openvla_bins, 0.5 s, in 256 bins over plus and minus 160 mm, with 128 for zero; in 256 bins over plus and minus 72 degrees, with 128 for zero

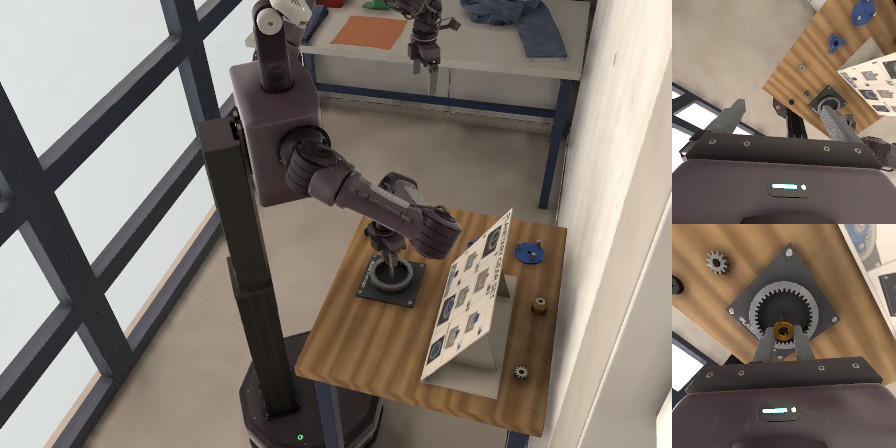R 152 101 1826, 14 69 71, 59 52 -62, 26. L 247 -404 1796, 7 73 68, 26 65 -72, 110. Base. Camera 1428, -7 -73 -68

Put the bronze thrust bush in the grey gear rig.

130 143 142 128 128 128 39 128 128 128 128 128 128 255 128 128 128
